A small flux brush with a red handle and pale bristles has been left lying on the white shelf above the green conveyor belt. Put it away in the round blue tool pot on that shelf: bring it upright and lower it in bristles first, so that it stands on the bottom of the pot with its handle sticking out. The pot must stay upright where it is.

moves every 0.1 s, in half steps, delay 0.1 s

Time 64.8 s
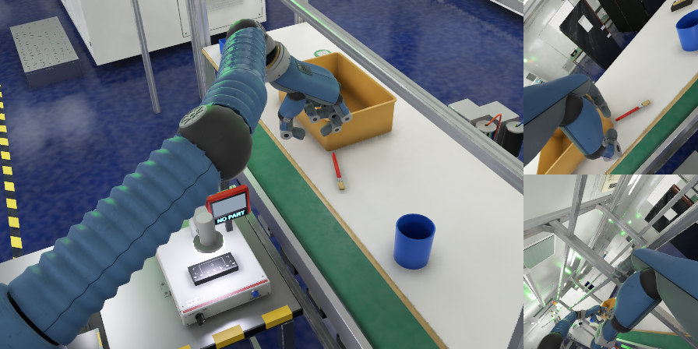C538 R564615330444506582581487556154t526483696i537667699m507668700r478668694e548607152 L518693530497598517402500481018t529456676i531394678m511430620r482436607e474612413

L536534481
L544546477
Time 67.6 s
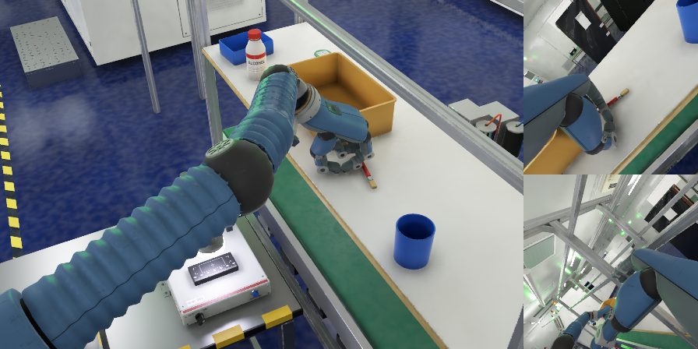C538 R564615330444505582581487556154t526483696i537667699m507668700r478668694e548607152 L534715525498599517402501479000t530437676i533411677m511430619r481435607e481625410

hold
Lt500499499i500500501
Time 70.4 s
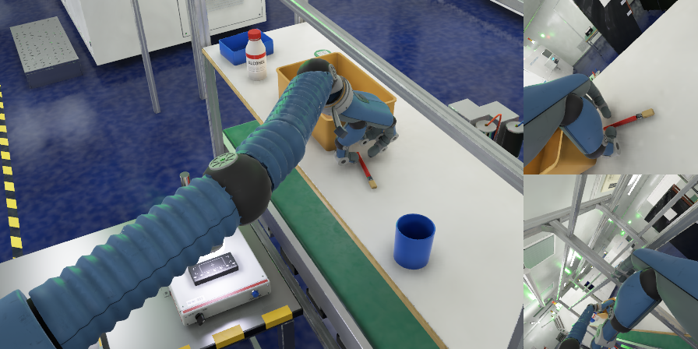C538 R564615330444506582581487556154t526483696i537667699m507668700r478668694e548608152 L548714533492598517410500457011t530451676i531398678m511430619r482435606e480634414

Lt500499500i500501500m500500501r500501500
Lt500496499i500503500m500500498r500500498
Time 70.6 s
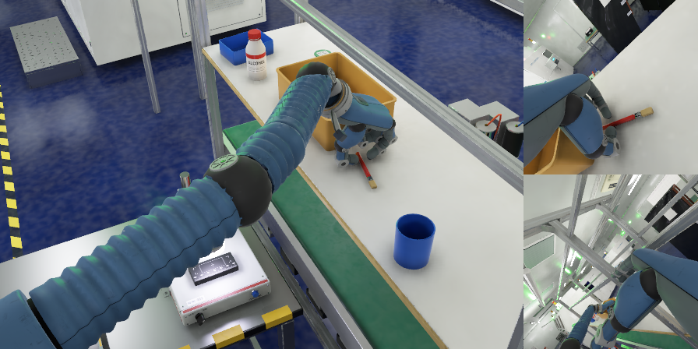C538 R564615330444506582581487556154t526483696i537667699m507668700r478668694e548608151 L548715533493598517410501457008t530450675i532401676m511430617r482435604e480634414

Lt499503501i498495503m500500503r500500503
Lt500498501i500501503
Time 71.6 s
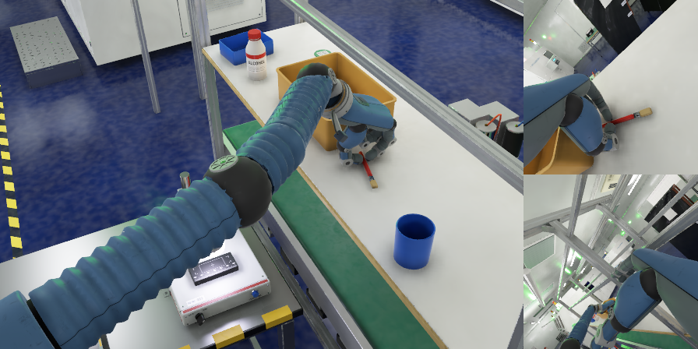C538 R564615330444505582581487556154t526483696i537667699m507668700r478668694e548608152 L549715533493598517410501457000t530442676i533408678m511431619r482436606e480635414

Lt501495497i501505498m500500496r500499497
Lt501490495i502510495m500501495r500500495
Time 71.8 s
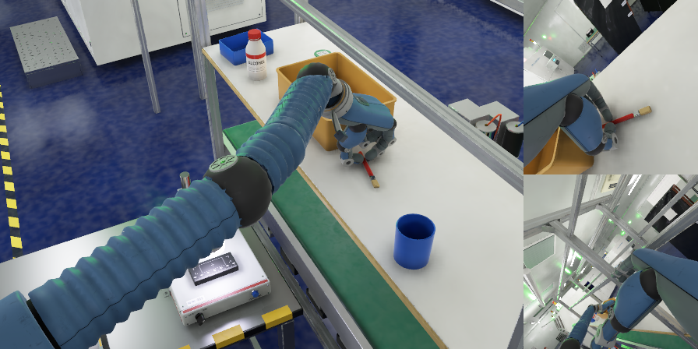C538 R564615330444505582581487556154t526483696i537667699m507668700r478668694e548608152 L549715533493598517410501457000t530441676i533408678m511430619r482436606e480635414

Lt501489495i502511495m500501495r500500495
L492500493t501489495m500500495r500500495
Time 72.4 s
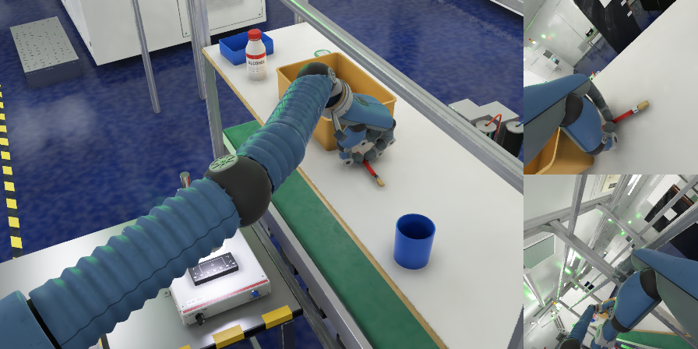C538 R564615330444506582581487556154t526483696i537667699m507668700r478668694e548608152 L548715533493598517410501457000t530439675i533410678m511431609r481434597e480634414

L495450492t500496499i501504498m500500495r500499496
L495458492m500499496r500499496
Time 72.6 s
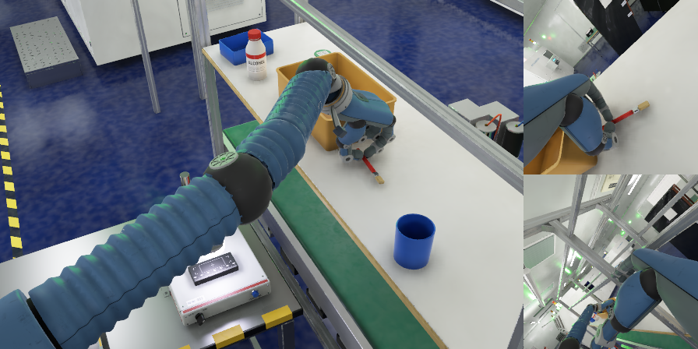C538 R564615330444506582581487557154t526483696i537667699m507668700r478668694e548608152 L548711533493598517410501457000t530439675i533410678m511431606r481434594e480632413

L496472494m500498497r500498497
Lt500495498i500505498m500498498
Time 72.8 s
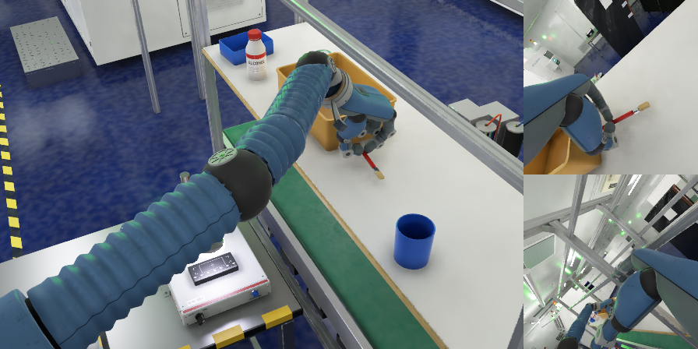C538 R564615330444505582581487556154t526483696i537667699m507668700r478668694e548608151 L548707533493598517410501457000t530439676i534410678m511430603r481433592e480630413

hold
hold
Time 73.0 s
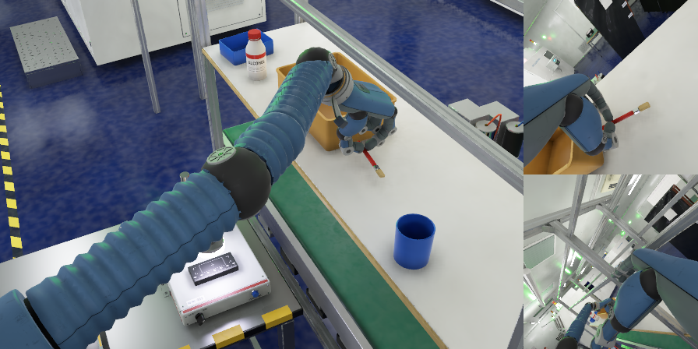C538 R564615330444505583581487556154t526483696i537667699m507668700r478668694e548608152 L548706533492598517410501457000t530439676i533410678m511429601r481431590e480630413

hold
L498490478508502499500
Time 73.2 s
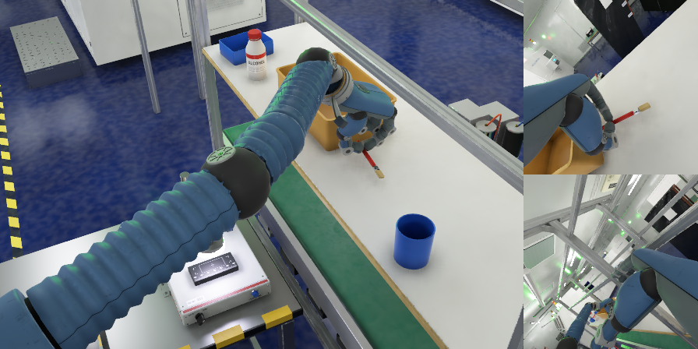C538 R564615330444506582581487556154t526483696i537667699m507668700r478668694e548608152 L548707533492598517410500457000t529439676i533410678m511429601r481431590e479630414

L499484462516504497500
L504474444521504492500t501494498i501506497m500499500
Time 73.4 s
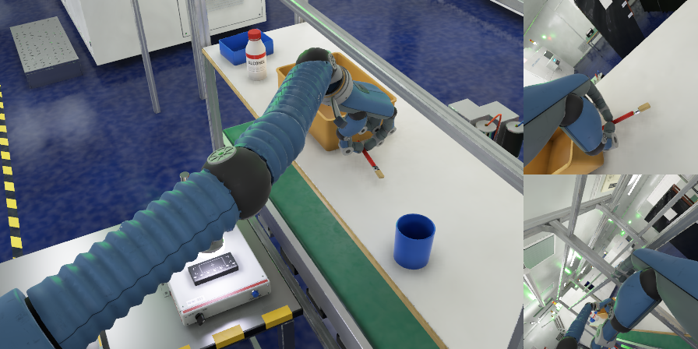C538 R564615330444506582581487556154t526483696i537667699m507668700r478668694e548608151 L548707533493598518409501458000t529439676i533410678m511429601r481431590e481629412

L509460436519506485500t501493497i501508496e553460412
L515448433516506477500t502492497i502509496
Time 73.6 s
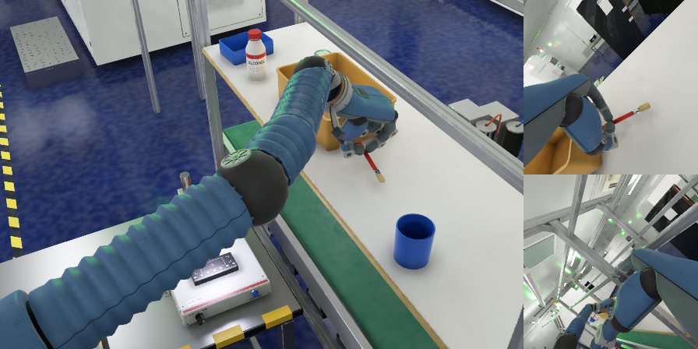C538 R564615330444506582581487557154t526483696i537667699m507668700r478668694e548607151 L549705529497597525409507459000t529439676i533410678m511428601r481431590e488624402

L521440433510508471500t502490496i502510495
L527432430511512467500t502489495i502511494
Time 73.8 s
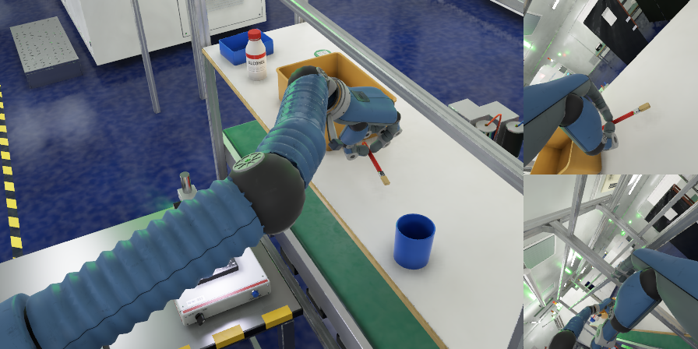C538 R565615330443505582581487557154t526483696i537667699m507668700r478668694e548607152 L551701524505595531409517462000t530439676i533410678m511428601r481431590e492618393

L532424426511514467500t502488494i502513493e512460447
L532420418518516473500e519472431
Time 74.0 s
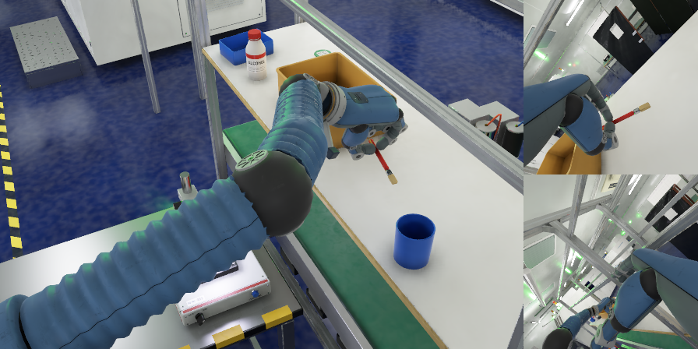C538 R564615330443505582581487557154t526483696i537667699m507668700r478668694e548607152 L554695518516592535411529466000t530439676i533410678m511428601r481431590e494612386

L533422412525516482500e526484416
L527428410533512492500t502487495e534496398
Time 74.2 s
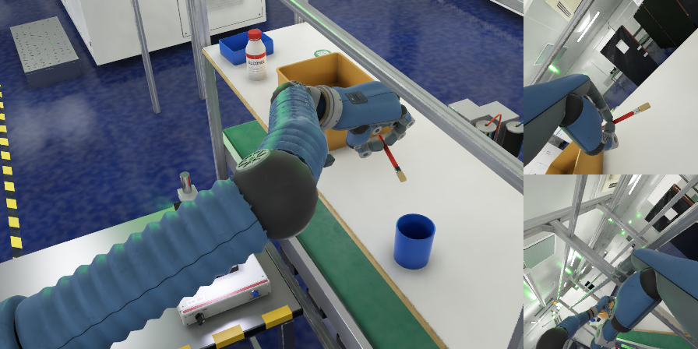C538 R564615330443506582581487557154t526483696i537667699m507668700r478668694e548607152 L558687511528587540413540472000t530439676i533410678m511428601r481431590e495608379

L521436413538506503500
L512446421539502509500e529506384
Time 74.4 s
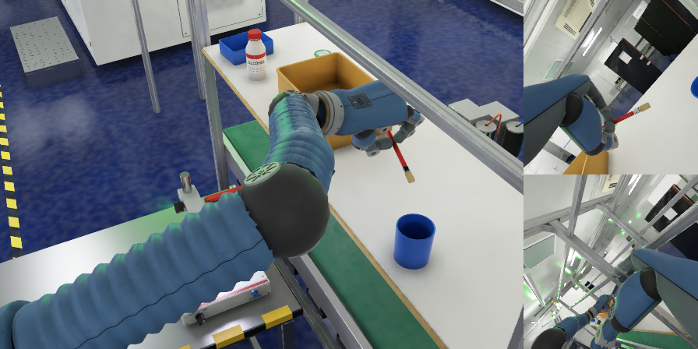C538 R564615330444506582581487557154t526483696i537667699m507668700r478668694e548607152 L561680504533581548414547481000t530439676i533410678m511428601r481431590e499606369

L507456428539498513500e516494389
L503464438537494513500e503478404
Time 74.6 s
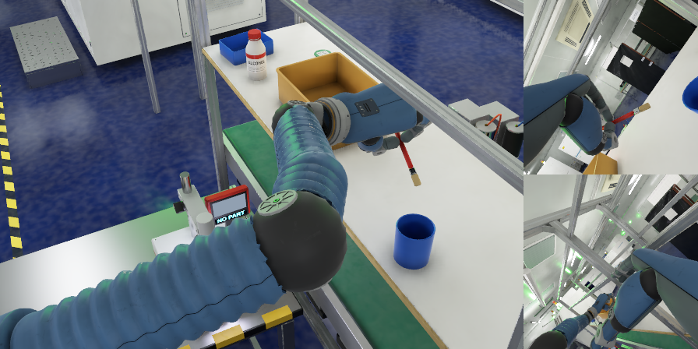C538 R564615330443505582581487557154t526483696i537667699m507668700r478668694e548607152 L563674497532574558413548487000t530439676i533410678m511428601r481431590e502606357

L502474446535492515500e481440430
L500478452533490514500e463412455
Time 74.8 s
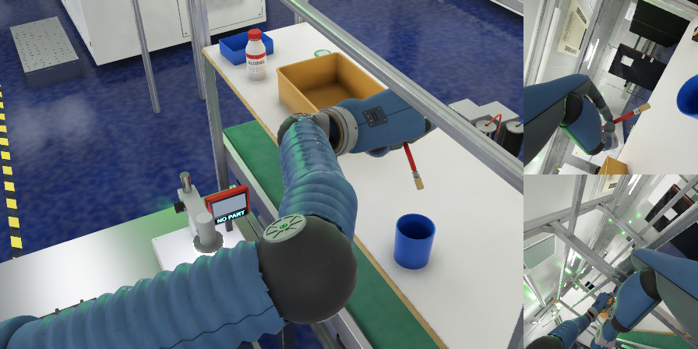C538 R565615330443505582581487557154t526483696i537667699m507668700r478668694e548607152 L563670492529567568412546492000t530439676i533410678m511428601r481431590e502605347

L500480452531490514500e454404474
L498484450529490516500e455414483
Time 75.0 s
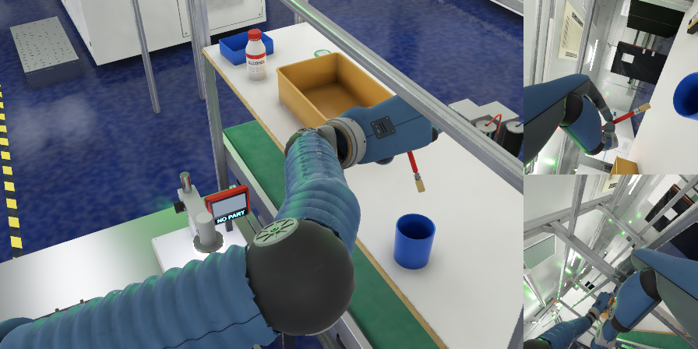C538 R565615329443505582581487557154t526483696i537667699m507668700r478668694e548607152 L563668488524560577410543494000t530439676i533410678m511428601r481431590e500597341

L500488450527488516500e461430489
R496498502 L502490452527488516500e466446495
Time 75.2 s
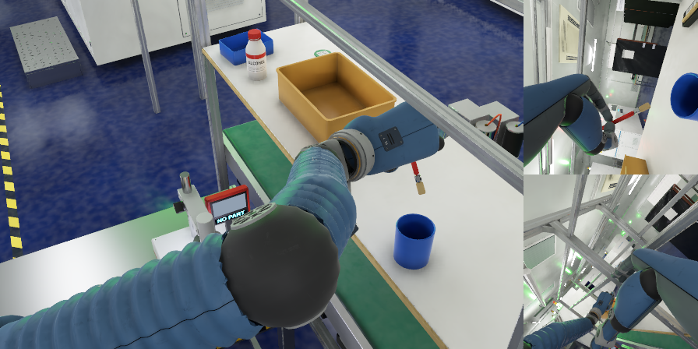C538 R564615330443505582581487557154t526483696i537667699m507668700r478668694e548607152 L563666484518552583409540495000t530439676i533410678m511428601r481431590e496589337

L501492454529488516500e474460500
L499492454531488516500e482472503
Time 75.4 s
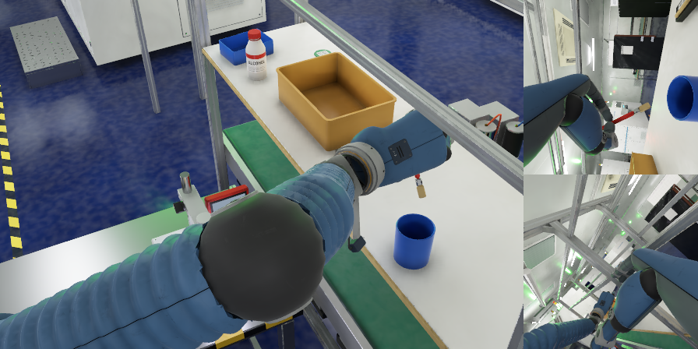C538 R564615329444505582581487557154t526483696i537667699m507668700r478668694e548607152 L563665479512545589407537494000t530439676i533410678m511428601r481431590e492584335

L497494454531488516500e490484505
L498496452533486518500e498496506
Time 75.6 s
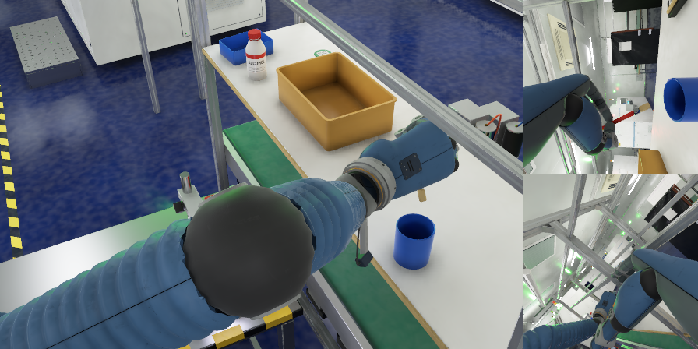C538 R565615329444505582581487557154t526483696i537667699m507668700r478668694e548607152 L563664475506536593406533494000t530439676i533410678m511428601r481431590e490581333

L498500452535486519500e506508506
L498500450537484519500e513520509
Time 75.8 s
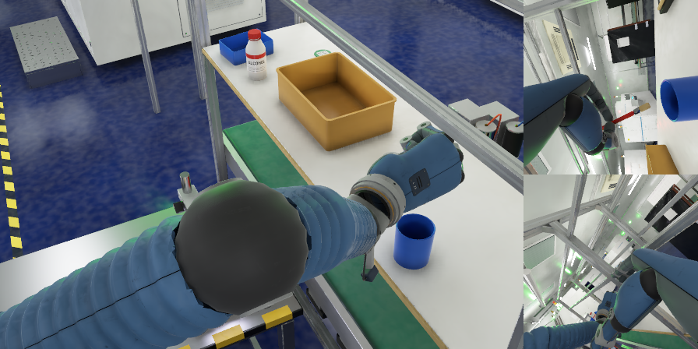C538 R565615329444505582581487557154t526483696i537667699m507668700r478668694e548607152 L563663470501526596404528493000t530439676i533410678m511428601r481431590e489579333

L498504448537486519500e521530512
L500506446539486519500e527538514
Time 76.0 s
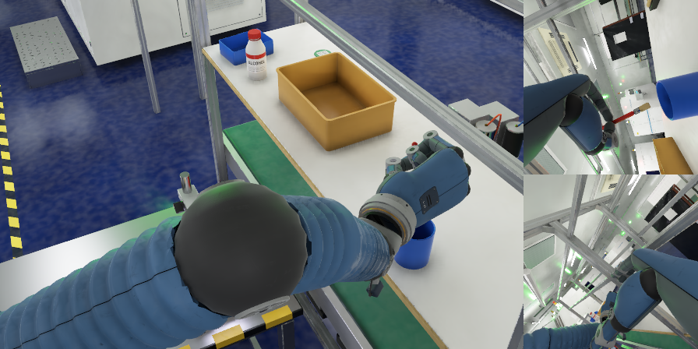C538 R565615329444505582581487557154t526483696i537667699m507668700r478668694e548607152 L563662466495515599403524491000t530439676i533410678m511428601r481431590e489580332

L500506446539488517500e531546514
L502508448537490515500e533550516
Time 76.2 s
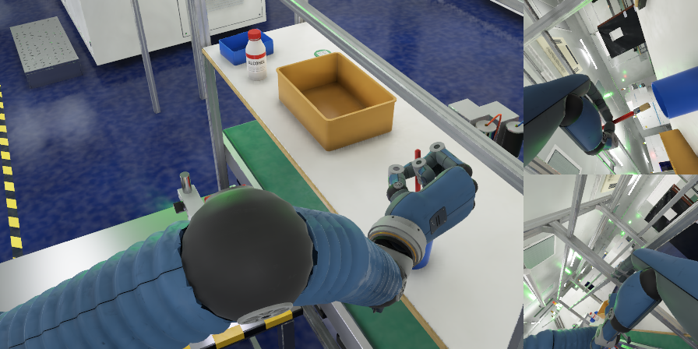C538 R565615329444505582581487557154t526483696i537667699m507668700r478668694e548607152 L563662460490503599402519490000t530439676i533410678m511428601r481431590e491581332

L501508454531492512500e531550516
L501504464525496510500e527544516
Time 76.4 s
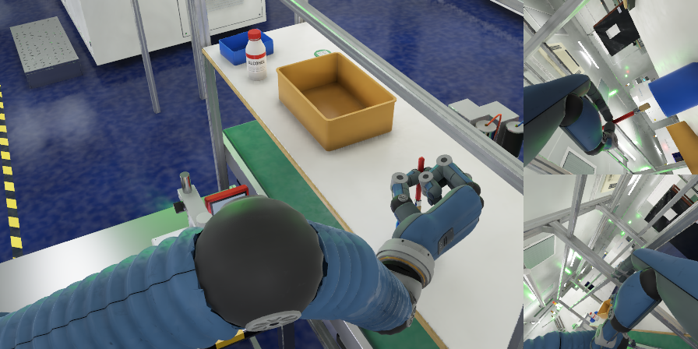C538 R565615329444505582581487556154t526483696i537667699m507668700r478668694e548608152 L563662455487491599402515488000t530439676i533410678m511428601r481431590e493585333

L500502474518498505500e521534516
L499500486510500503500e515524515
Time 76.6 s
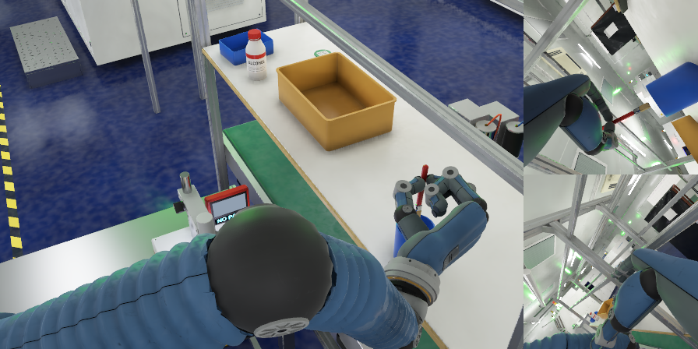C538 R565615329444505582581487556154t526483696i537667699m507668700r478668694e548608152 L564663451485482597402513487000t530439676i533410678m511428601r481431590e494588333

hold
hold
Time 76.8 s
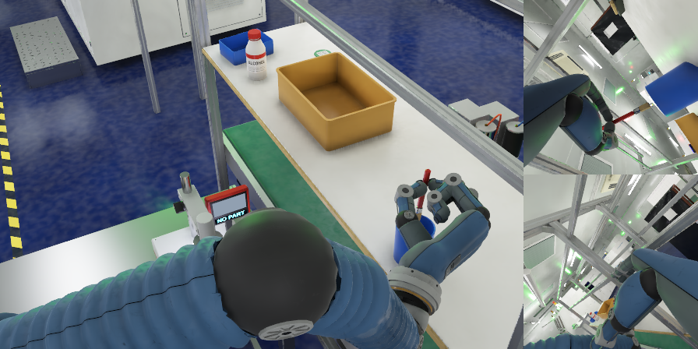C538 R565615329444505582581487556154t526483696i537667699m507668700r478668694e548608152 L564663449485478596402512488000t530439676i533410678m511428601r481431590e495589334

Lt502492497i502510495
Lt501496498i501507496
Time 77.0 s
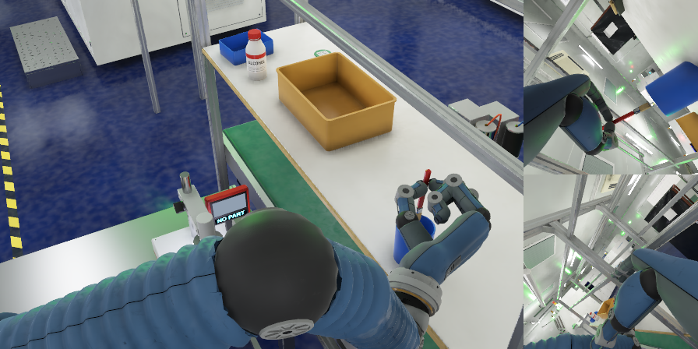C538 R565615329444505582581487556154t526483696i537667699m507668700r478668694e548608152 L564663449485478596402512488000t530439676i533410678m511428601r481431590e495589334

L496498502
L496498506
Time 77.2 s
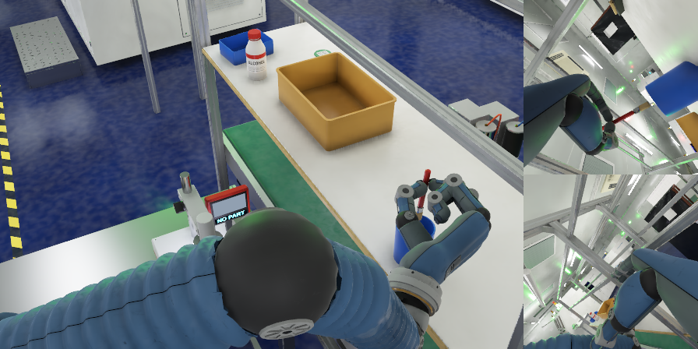C538 R565615329444505582581487556154t526483696i537667699m507668700r478668694e548608152 L564663449485478596402512488000t530439676i533410678m511428601r481431590e496589334

L495500508
hold
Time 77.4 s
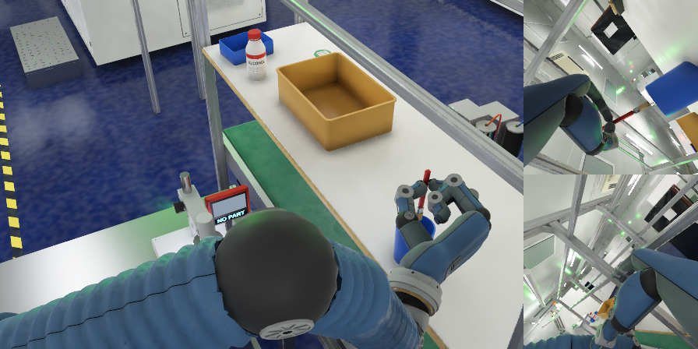C538 R565615329444505582581487556154t526483696i537667699m507668700r478668694e548608152 L564663449485478596401512488000t530440676i533410678m511428601r481431590e496589334

hold
hold
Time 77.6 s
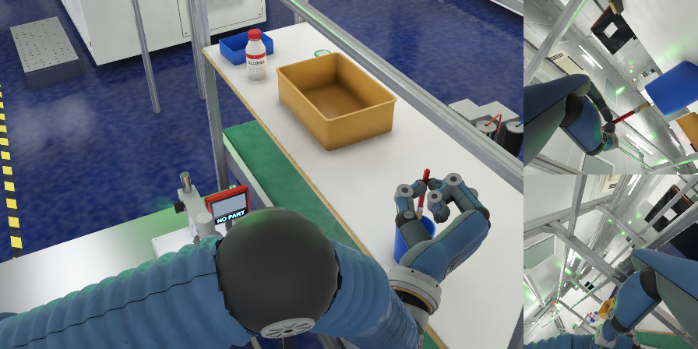C538 R565615329444505582581487556154t526483696i537667699m507668700r478668694e548608152 L564663450485478596402512488000t530440676i533410678m511428601r481431590e496589335

hold
L494508502498500500500e506512521
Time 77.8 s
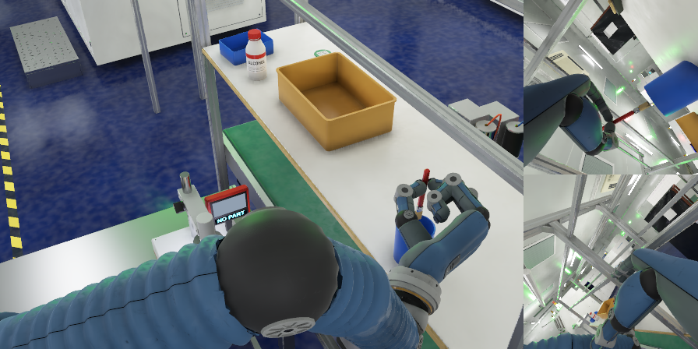C538 R565615330444505582581487556154t526483696i537667699m507668700r478668694e548608152 L564663450485478596402512488000t530440676i533410678m511428601r481431590e496589335

L494520504494500502500e505510536
L494536506490498501500e504508558
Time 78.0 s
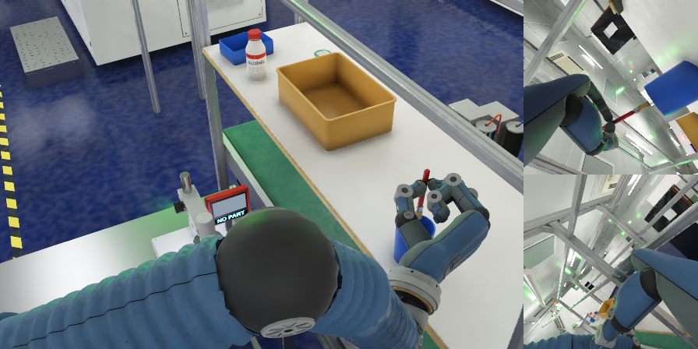C538 R565615329444505582581487556154t526483696i537667699m507668700r478668694e548608152 L564663450485478596401512488000t530440676i533410678m511428601r481431590e496589335

L495548508488498503500e502508576
L496558506490500503500e503518592
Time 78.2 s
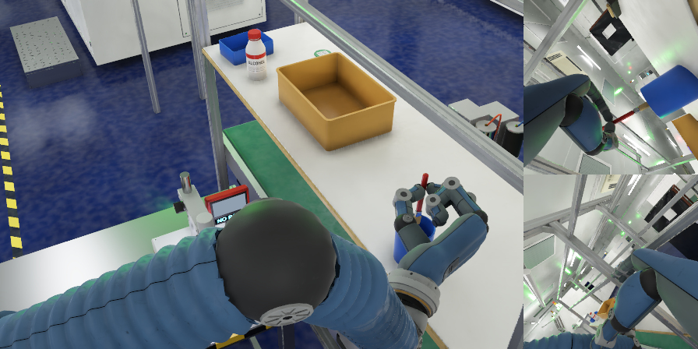C538 R565615329444505583581487556154t526483696i537667699m507668700r478668694e548608152 L564667450485480597401511487000t530440676i533410678m511428601r481431590e495589339

L496564506492500501500t501493497i501507496e505530601
L494562504t502492497i502509496e509542597
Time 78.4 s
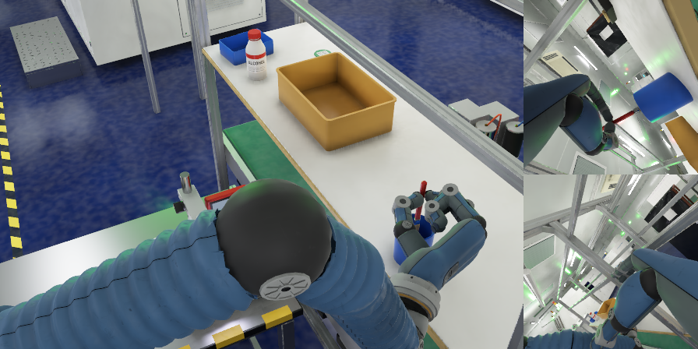C538 R565615329444505583582487556154t526483696i537667699m507668700r478668694e548608152 L564672450485484597401510486000t530440676i533410678m511428601r481431590e495589347

L494556504498500500500t502491496i502510495e510548583
L496544504t502489496i502511494e512546555
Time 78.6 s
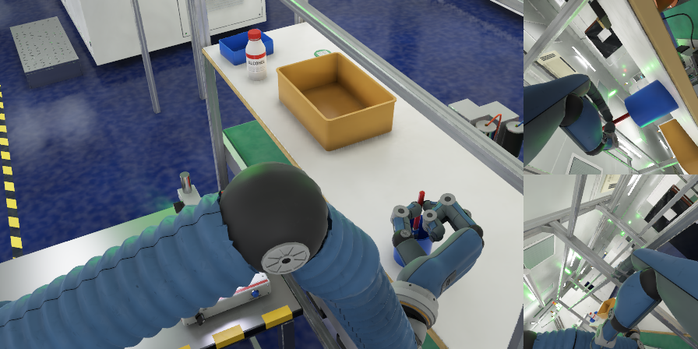C538 R565615330444505583582487556154t526483696i537667699m507668700r478668694e548608152 L564679451484486598401509486000t530440676i533410678m511428601r481431590e495591355

L496534502t502488495i502512493
L496520502t502487494i503513493
